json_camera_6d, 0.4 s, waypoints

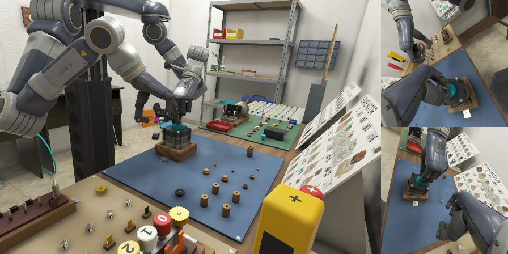R -90 -8 574, -6 95 32, 92 -7 38, 23, tips 16 21 106, 17 74 108, 6 44 74, -10 40 66, -21 39 60. L -44 -24 726, -6 94 32, 38 -28 88, 3, tips 15 -34 124, 24 -53 125, 6 -51 124, -10 -40 64, -21 -39 58. Base. Camera 332, 6 -95 -32
{"right": {"position": [-0.090, -0.008, 0.574], "rotation": [-0.380, -0.319, 0.868, 0.923, -0.066, 0.379], "gripper": 0.023, "thumb": [0.016, 0.021, 0.106], "index": [0.017, 0.074, 0.108], "middle": [0.006, 0.044, 0.074], "ring": [-0.010, 0.040, 0.066], "little": [-0.021, 0.039, 0.060]}, "left": {"position": [-0.044, -0.024, 0.726], "rotation": [-0.923, -0.177, 0.341, 0.379, -0.275, 0.884], "gripper": 0.003, "thumb": [0.015, -0.034, 0.124], "index": [0.024, -0.053, 0.125], "middle": [0.006, -0.051, 0.124], "ring": [-0.010, -0.040, 0.064], "little": [-0.021, -0.039, 0.058]}, "base": [0.000, 0.000, 0.000]}

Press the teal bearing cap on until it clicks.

{"right": {"position": [-0.090, -0.008, 0.574], "rotation": [-0.380, -0.318, 0.869, 0.923, -0.066, 0.379], "gripper": 0.023, "thumb": [0.016, 0.021, 0.106], "index": [0.016, 0.074, 0.107], "middle": [0.006, 0.044, 0.074], "ring": [-0.010, 0.040, 0.065], "little": [-0.021, 0.039, 0.059]}, "left": {"position": [-0.045, -0.020, 0.728], "rotation": [-0.923, -0.177, 0.343, 0.381, -0.275, 0.883], "gripper": 0.003, "thumb": [0.015, -0.036, 0.123], "index": [0.023, -0.054, 0.125], "middle": [0.007, -0.053, 0.124], "ring": [-0.010, -0.040, 0.064], "little": [-0.021, -0.039, 0.057]}, "base": [0.000, 0.000, 0.000]}
